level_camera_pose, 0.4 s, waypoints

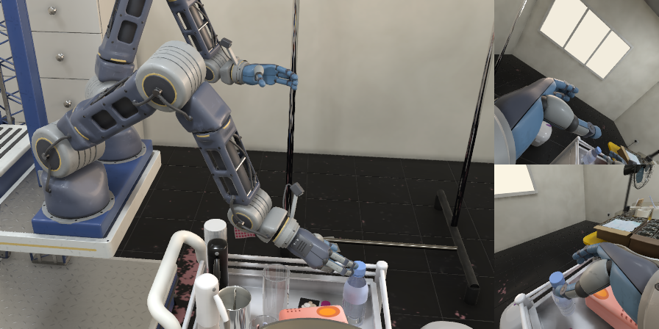R 196 723 931, 75 57 32, 40 0 -92, 58, tips 13 4 105, 20 75 106, 5 75 105, -9 34 55. L 78 481 1324, 36 4 -93, -93 0 -36, 74, tips 13 4 105, 18 -82 105, 3 -83 105, -10 -83 102. Camera 913, 0 48 88, 100 0 0
R549681483575557532540500408058t500500500i500500500m500500500r500500500 L519620581536504407407500464074t500500500i500500500m500500500r500500500

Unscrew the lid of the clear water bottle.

R557688486575557532540500408058 L520620581536504407407500464074i500499500
